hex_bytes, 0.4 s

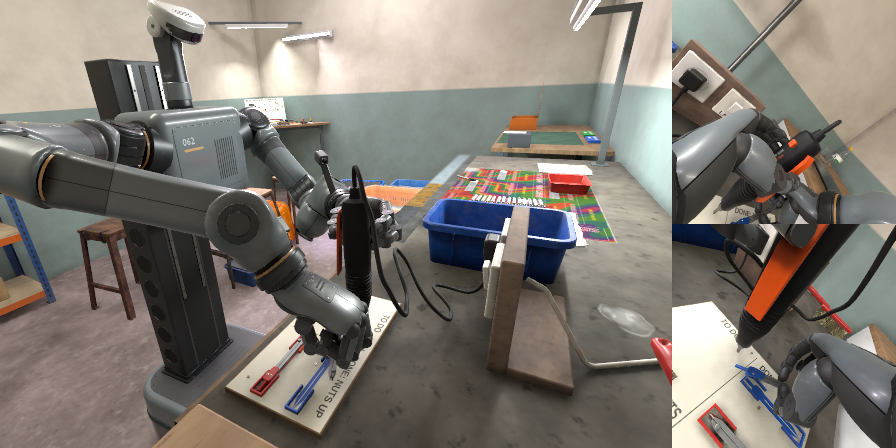R -13 333 357, -2 100 0, 97 2 -26, 0, tips 17 32 108, 24 51 110, 6 45 63, -14 43 57. L 19 188 442, -30 4 -95, -95 1 30, 40, tips 16 -18 124, 26 -75 125, 6 -75 125, -13 -39 59. Base. Camera 370, -2 37 93, 100 5 0

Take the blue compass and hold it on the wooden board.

800800800800800800FE8800800800800800800800800800800800800800800800800800800BCC800800800800800800800800800800800800800800800
